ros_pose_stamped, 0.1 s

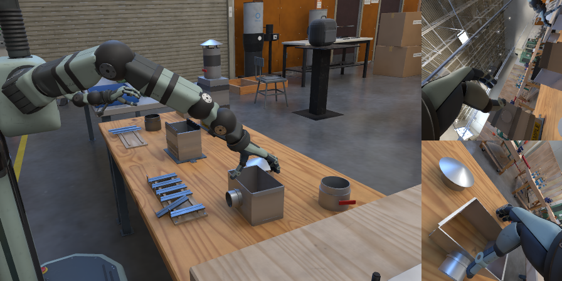R 602 -497 107, 0 0 -100, 100 -7 0, 81, tips 12 -27 93, 18 104 95, 3 105 96, -11 104 94. L 449 240 205, 83 -31 -46, -24 54 -80, 36, tips 12 -15 104, 20 -63 106, 5 -64 106, -9 -34 55. Base. Camera 149 -1202 521, 39 85 -34, 90 -43 -4
right_pose: {position: {x: 0.6016, y: -0.4974, z: 0.1074}, orientation: {x: -0.731, y: -0.682, z: 0.002, w: 0.001}}
right_gripper: {position: 0.0806}
right_thumb: {thumb_x: 0.0125, thumb_y: -0.0267, thumb_z: 0.0933}
right_index: {index_x: 0.0175, index_y: 0.1037, index_z: 0.0951}
right_middle: {middle_x: 0.0035, middle_y: 0.1049, middle_z: 0.0958}
right_ring: {ring_x: -0.0108, ring_y: 0.1038, ring_z: 0.0936}
left_pose: {position: {x: 0.4486, y: 0.2395, z: 0.2054}, orientation: {x: -0.323, y: 0.791, z: -0.351, w: 0.382}}
left_gripper: {position: 0.0362}
left_thumb: {thumb_x: 0.0124, thumb_y: -0.0149, thumb_z: 0.1043}
left_index: {index_x: 0.0201, index_y: -0.0632, index_z: 0.1056}
left_middle: {middle_x: 0.0051, middle_y: -0.0641, middle_z: 0.1057}
left_ring: {ring_x: -0.0085, ring_y: -0.0337, ring_z: 0.0554}
base: {forward: 0.0000, left: 0.0000, turn_left: 0.000}

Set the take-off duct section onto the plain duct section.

right_pose: {position: {x: 0.6017, y: -0.4976, z: 0.0904}, orientation: {x: -0.728, y: -0.685, z: 0.000, w: 0.006}}
right_thumb: {thumb_x: 0.0128, thumb_y: -0.0247, thumb_z: 0.0947}
right_index: {index_x: 0.0176, index_y: 0.1032, index_z: 0.0957}
right_middle: {middle_x: 0.0034, middle_y: 0.1037, middle_z: 0.0973}
right_ring: {ring_x: -0.0110, ring_y: 0.1036, ring_z: 0.0939}
left_pose: {position: {x: 0.4484, y: 0.2396, z: 0.2055}, orientation: {x: -0.323, y: 0.791, z: -0.352, w: 0.382}}
left_gripper: {position: 0.0364}
left_thumb: {thumb_x: 0.0125, thumb_y: -0.0150, thumb_z: 0.1043}
left_middle: {middle_x: 0.0050, middle_y: -0.0642, middle_z: 0.1056}
left_ring: {ring_x: -0.0085, ring_y: -0.0338, ring_z: 0.0549}
base: {forward: 0.0000, left: 0.0002, turn_left: 0.000}
